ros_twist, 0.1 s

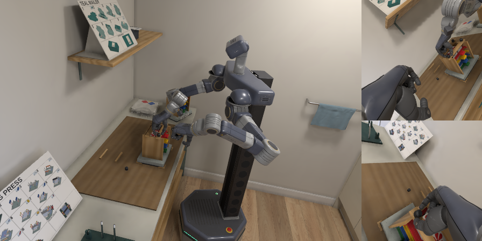R 474 101 227, 0 0 -100, 98 19 0, 13, tips 15 27 124, 15 66 125, 7 44 74, -10 40 66, -21 39 59. L 402 379 357, 18 -19 -97, -68 68 -26, 19, tips 16 -23 107, 17 -71 107, 6 -43 74, -10 -40 66, -21 -39 60. Base. Camera 587 1375 1024, -16 -86 -48, -99 13 9

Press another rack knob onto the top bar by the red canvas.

right_twist: {linear: {x: 0.000, y: 0.000, z: 0.000}, angular: {x: 0.00, y: 0.00, z: 0.00}}
right_gripper: {position: 0.008}
right_thumb: {thumb_x: -0.009, thumb_y: 0.018, thumb_z: 0.000}
right_index: {index_x: 0.001, index_y: -0.025, index_z: 0.000}
right_middle: {middle_x: 0.000, middle_y: 0.000, middle_z: 0.000}
right_ring: {ring_x: 0.000, ring_y: 0.000, ring_z: 0.000}
right_little: {little_x: 0.000, little_y: 0.000, little_z: 0.000}
left_twist: {linear: {x: 0.000, y: 0.000, z: 0.000}, angular: {x: 0.00, y: 0.00, z: 0.00}}
left_gripper: {position: 0.019}
left_thumb: {thumb_x: 0.000, thumb_y: 0.000, thumb_z: 0.000}
left_index: {index_x: 0.000, index_y: 0.000, index_z: 0.000}
left_middle: {middle_x: 0.000, middle_y: 0.000, middle_z: 0.000}
left_ring: {ring_x: 0.000, ring_y: 0.000, ring_z: 0.000}
left_little: {little_x: 0.000, little_y: 0.000, little_z: 0.000}
cmd_vel: {linear: {x: 0.000, y: 0.000}, angular: {z: 0.00}}
